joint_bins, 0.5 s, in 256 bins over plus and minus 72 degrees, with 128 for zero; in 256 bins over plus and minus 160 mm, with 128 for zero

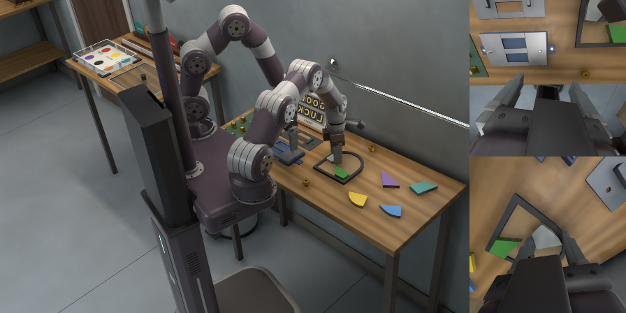R joints -24 58 12 74 0 36 -127, 501 9 28, 0 0 -100, 47 88 0, 58. L joints -20 13 30 116 0 21 21, 340 86 125, 0 0 -100, 0 -100 0, 94. Torso joints 681. Base. Camera -429 -1226 1226, 32 73 -60, 87 -48 -13

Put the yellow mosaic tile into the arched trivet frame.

128 124 128 131 128 129 128 157 128 128 128 128 128 128 128 255 128 128 128 128
